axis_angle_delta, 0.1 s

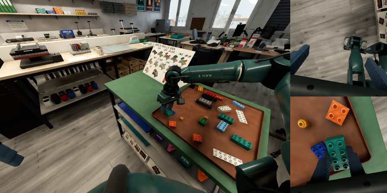R 449 -213 910, 0 0 -100, -29 96 0, 30. L 271 332 1023, 1 0 -100, 1 -100 0, 110. Base. Head -13 38. Camera 113 -18 1296, 77 -17 -62, -22 -98 0

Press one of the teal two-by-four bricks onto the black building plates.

right position: 1.1 -5.0 1.1; rotation: -0.02 0.00 -1.00 12.4; gripper: 0.0
left position: 0.0 -0.1 0.0
base: 0.0 0.0 0.0
